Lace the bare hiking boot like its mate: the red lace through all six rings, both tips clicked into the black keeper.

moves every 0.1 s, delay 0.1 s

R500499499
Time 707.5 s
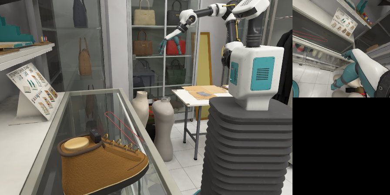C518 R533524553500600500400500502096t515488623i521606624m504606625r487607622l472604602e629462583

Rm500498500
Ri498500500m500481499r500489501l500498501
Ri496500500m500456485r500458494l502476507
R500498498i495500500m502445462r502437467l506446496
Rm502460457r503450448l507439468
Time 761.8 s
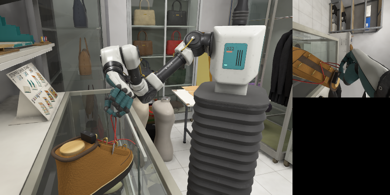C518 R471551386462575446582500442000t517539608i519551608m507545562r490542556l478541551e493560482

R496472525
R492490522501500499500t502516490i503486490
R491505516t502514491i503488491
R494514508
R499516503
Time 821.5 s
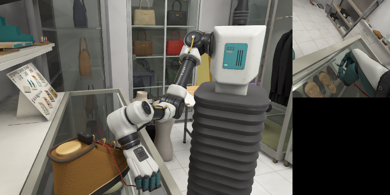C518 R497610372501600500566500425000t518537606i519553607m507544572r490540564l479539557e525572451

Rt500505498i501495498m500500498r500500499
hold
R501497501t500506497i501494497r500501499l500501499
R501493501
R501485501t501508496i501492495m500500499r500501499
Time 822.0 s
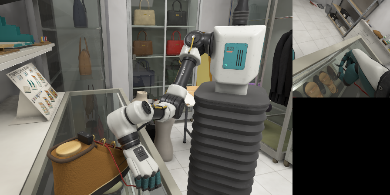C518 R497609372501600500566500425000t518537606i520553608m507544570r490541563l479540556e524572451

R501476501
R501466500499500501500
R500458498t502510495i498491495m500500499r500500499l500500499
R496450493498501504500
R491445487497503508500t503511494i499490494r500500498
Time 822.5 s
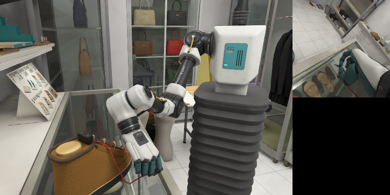C518 R496592371498600498565500424000t517538606i519553608m507544569r490541562l479540555e522569448

R487444482496504511500
R484442479495505513500t502512493i502489492m500500499l500500499
R481446482493507517500t502513492i503488491
R477452487491508522500
R474462494489509525500t502514492i502487490
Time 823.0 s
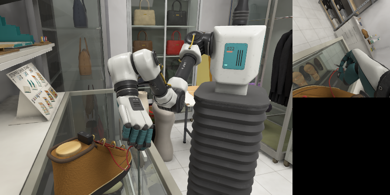C518 R484563361467593488554508416000t517538606i519553608m507544568r490541560l478540554e523559437

R473472501489510526500
R473480505489510527500t503515491i503486489m500501499r499501499
R473486507489510527500
R473489507489510527500t503516490i503485488l500501499
R472490507489510527500
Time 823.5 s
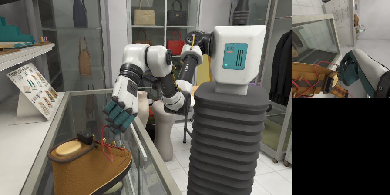C518 R467553363426565481533511406000t518538606i519553608m507545567r490542559l478541554e530566439

R473490507489510527500t503517489i504484487m500500499r500500499
R475493507488510527500
R481499507488511527500t503518488i504483486l501500499
R488509509489511527500
R496511507492508521500t503519487i504482485m500500499r500500499
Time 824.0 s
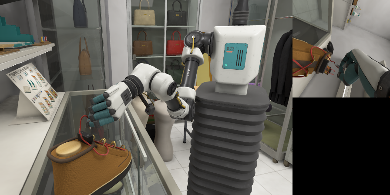C518 R455552367403522489512502401000t518538606i519553608m507545566r490542558l478541553e538576449

R501507503496503511500
Rt504520487i505481484l500500499
hold
Rt504521486i505480483m500500499r500501499
Rt503523484i505479483
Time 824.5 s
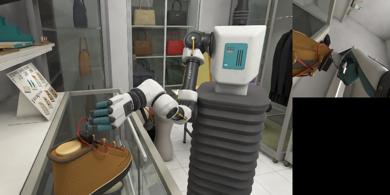C518 R455553367402516490511500401000t518538606i519552608m507545564r490542557l478541552e540579452

hold
R502499500500500501500t503524483i505478482m500500499
R503500500502500503500
R504503500503500506500t504524482i506477481r500500499l500501499
R504504500504500506500
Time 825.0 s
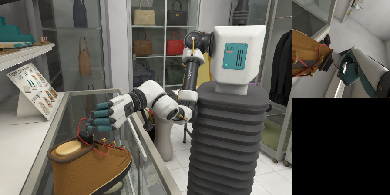C518 R456554367401512490511503401000t518538607i519553609m507545563r490543557l478541552e541579453

R503503500503499505500
R502501500502499503500t504525481i506477480
R501501501
R501501501
R501502500
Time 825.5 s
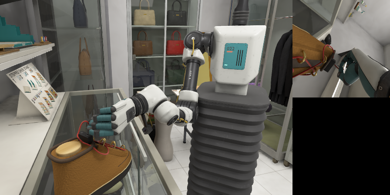C518 R456556367401508489511506401000t517538607i519552609m507545563r490543556l478542551e542580454

hold
hold
R500501501499501497500
R499501501499501494500
R499501500499500493500
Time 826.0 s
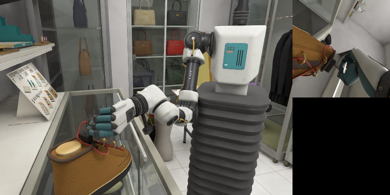C518 R456556367401511490511505401000t517538607i519552609m507545563r490543556l478542551e541580453

R499501500499500493500
R499502501499500493500
R499502501499500493500
R500502500500500495500
hold
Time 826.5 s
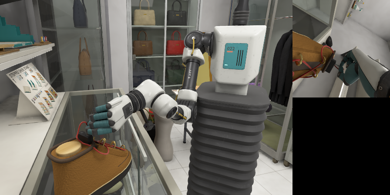C518 R455556367403521489511502401000t517538607i519552609m507545563r490543556l478542551e539578452

hold
R501504500499500499500
R501505500497500499500
R501506500496501499500
R501507500496501499500
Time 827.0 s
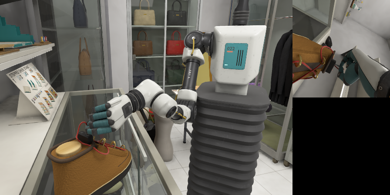C518 R455556367403522489511498401000t517539607i519553609m507545563r490543556l478542551e539579453

hold
hold
R501506499
hold
hold
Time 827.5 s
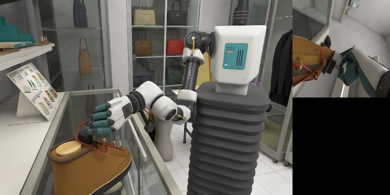C518 R455557367403522489510495401000t517539607i519553609m507545563r490543556l478542551e539579453

hold
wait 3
R501507500500500499500
R501508500498501499500
R501509500497501499500
R501510499498501499500
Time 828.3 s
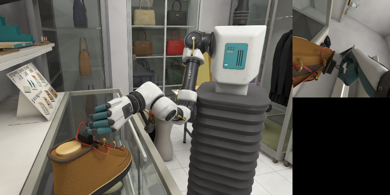C518 R455557368403522489510493401000t516539607i519553609m507545563r490543556l478542551e540579454

R501511499498501499500
R501512499498501499500
hold
hold
hold
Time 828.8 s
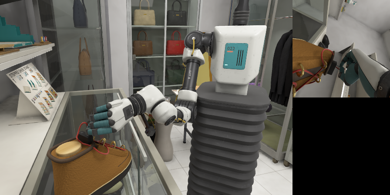C518 R455557368403521489509488401000t514539606i519553609m507545563r490543556l478542551e540580455

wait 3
R500511499500500498500
R501512499498500498500
R501512499498501498500
R501512499498501499500
R501512499
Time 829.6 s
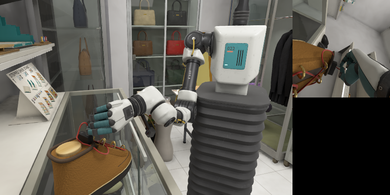C518 R456558368403521489508485401000t513539606i519553610m507545563r490543556l478542551e540580456

R501512499
Rt508524483i506476478m500501499
hold
hold
R502504499t508522484i506477479r500501499
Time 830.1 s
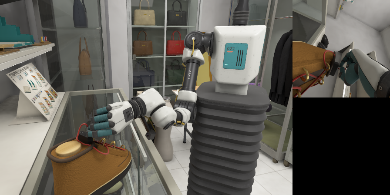C518 R455559368403521489508484402000t513540606i519553610m507545562r490543556l478542551e540581456

R502502500t507518488i505480483
R503499500t506515491i504483487
R504497500t505510494i503488491
R505497500t502504498i501496497
Rt500499500i500501500
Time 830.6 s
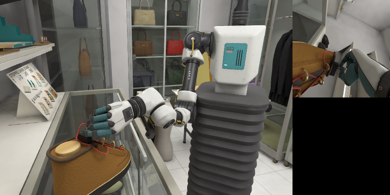C518 R455559368403522489507485401000t514539606i519553610m507545562r490543556l478542551e541581456

Rt500497500i500503500
Rt500495500i500505500
Rt501494500i499508499m500499505r500500503l501498503
Rt502496500m500499506r500498506l500499503
Rt503498500i499503498m499500506r500496505l501498505
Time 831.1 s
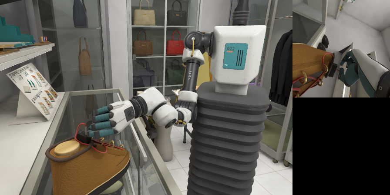C518 R456559368403522489507485401005t515533606i518561609m507544566r490543559l478541553e541581456

R502498501m499500506r500498505l500499503
R508497501t502500500i500500499m500500502r500501503
R514498502m500500502r500501503l500500502
R517498502m500500502r500500502
R516498502
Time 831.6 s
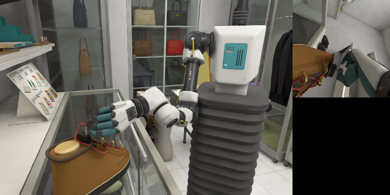C518 R459559368403522489507484402006t517532606i518562608m506544571r490541564l478540557e545582456

R511498502m500500502r500499501l501500502
Rr500499501
Rm500500501
hold
hold
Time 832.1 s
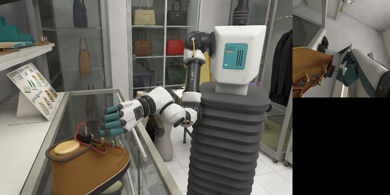C518 R462559369403522489507485401005t518532606i518562608m506544573r490540566l479540559e547582456

R502490506503501490500m500500501
R503483512506502481500
R505478514507502476500
R504481515507501474500
R502483518508499474500
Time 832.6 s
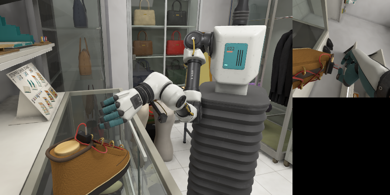C518 R464553374414551494502492400005t518532606i518562608m506544574r490540566l479540559e542576448

R499488521508497475500
R496493524508493476500
R494498526508489478500
R492503528507486480500
R490507529506484481500
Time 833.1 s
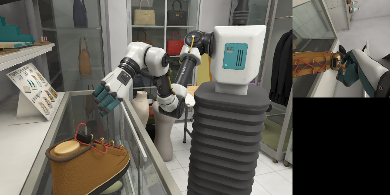C518 R462552384439579494513503401005t518532606i518562608m506544574r490540566l479540559e515569454

R489511530505482482500
R489513530505482482500
R490517529505482482500
R491522527504482482500
R491528525504483484500
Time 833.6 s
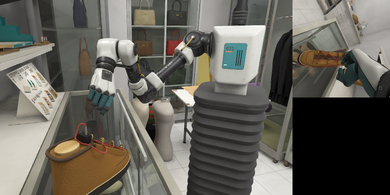C518 R457560399468594488544504410005t518532606i518562608m506544574r490540566l479540559e490557483

R492533522504485487500
R494540518504487490500
R496544515505488493500
R498541512504490494500
R499533509503492496500
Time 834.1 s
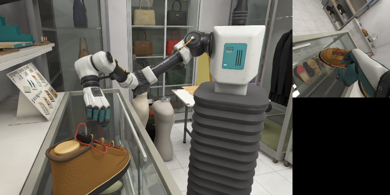C518 R454582409490599491566500425005t518532606i518562608m506544574r490540566l479540559e488556488

R500520506502496498500
R501507503
hold
R502498501500500500500
hold
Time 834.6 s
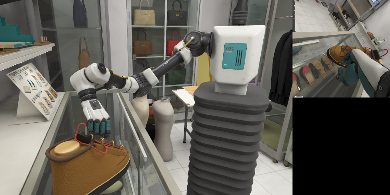C518 R454587411493599493569500428005t518532606i518562608m506544574r490540566l479540559e489557487

R501498500
hold
R505500502498499502500
R516505506493498505500
R526510510488496508500
R533513513485495510500
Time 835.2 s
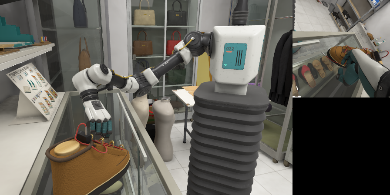C518 R457589412489598487570498429005t518532606i518562608m506544574r490540566l479540559e489557499

R536514513484495510500
R536515511484495509500
R532517507486495508500
R522519501490496506500
R513520496494498503500
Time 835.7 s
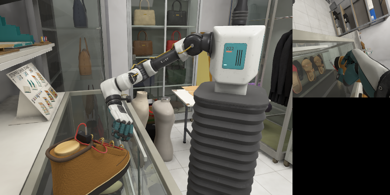C518 R473597417476589461577493437005t518532606i518562608m506544574r490540566l479540559e490549524

R507520492
R504519493
R501514494
R500510497
hold
